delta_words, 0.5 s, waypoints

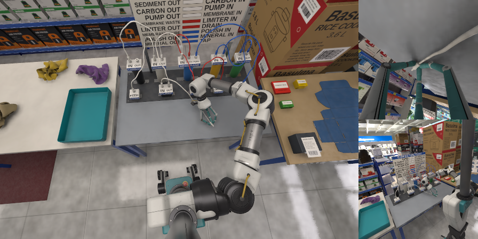R 217 969 347, 39 77 -51, 79 0 61, 7, tips 0 -13 199, 3 8 197, -5 6 196. Base. Camera 1740, 0 93 36, 100 0 0

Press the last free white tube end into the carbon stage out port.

R right 0 tipaway 0 open 2t500499500i503501500m497500500 B500500500
